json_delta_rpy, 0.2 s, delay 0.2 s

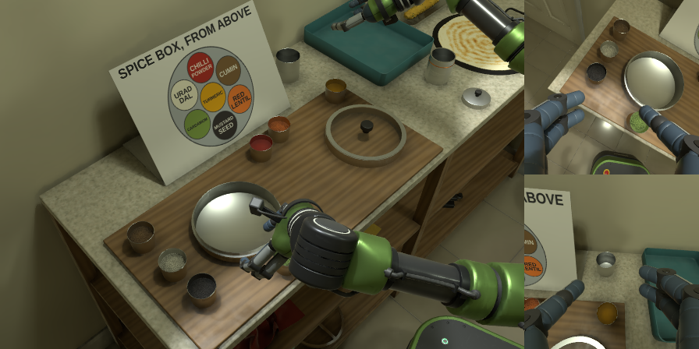R 674 -351 271, 75 -23 -61, -20 -97 12, 62, tips 0 -40 145, 12 39 146, -12 39 146. L 551 295 231, 56 -2 -83, 11 -99 9, 62, tips 0 40 145, 12 -39 146, -12 -39 146. Camera 304 726 990, 32 -57 -76, -87 -48 -1

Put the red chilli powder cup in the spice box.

{"right": {"position": {"x": -0.2, "y": 0.2, "z": 0.3}, "grip": 0.50}, "left": {"position": {"x": 22.1, "y": -41.2, "z": 4.5}, "rotation": {"roll": 1.2, "pitch": -2.5, "yaw": -5.3}}}
